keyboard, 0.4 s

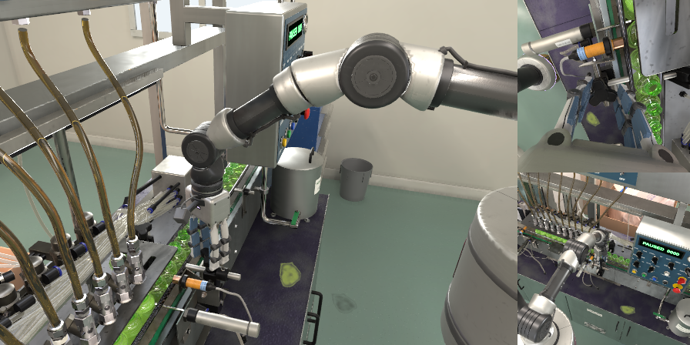R -92 556 679, 0 100 0, -74 0 67, 49. Camera 1572, 1 46 89, 100 -3 0

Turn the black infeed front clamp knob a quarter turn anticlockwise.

> z12
